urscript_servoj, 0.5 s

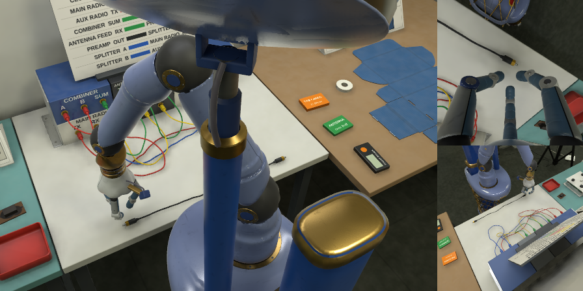R joints -44 19 -3 131 5 30 -52, 315 228 62, -1 2 -100, 1 100 2, 25, tips 0 -20 146, 18 10 147, -17 10 147. Torso joints 505. Base. Camera -390 350 1024, 59 -34 -73, -49 -87 2
servoj([-0.7630, 0.3265, -0.0558, 2.2793, 0.0795, 0.5282, -0.9147])
rq_move(210)
set_thumb([0.000, -0.020, 0.146])
set_index([0.018, 0.010, 0.147])
set_middle([-0.017, 0.010, 0.147])
set_torso([0.505])
set_base([0.000, 0.000, 0.0000])

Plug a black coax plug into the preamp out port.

servoj([-0.7380, 0.3480, -0.0443, 2.3536, 0.0912, 0.4325, -0.9420])
set_middle([-0.018, 0.010, 0.146])
